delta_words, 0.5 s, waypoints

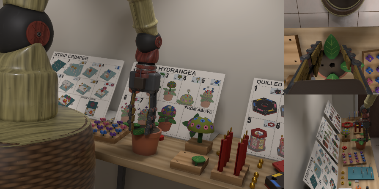R 20 310 1029, -1 100 -7, -91 1 42, 49. Base. Camera 412, 2 19 98, 100 -8 0

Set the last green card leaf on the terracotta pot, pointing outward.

R right 21 up 19 near 9 ccw 21 tipleft 1 B500500500
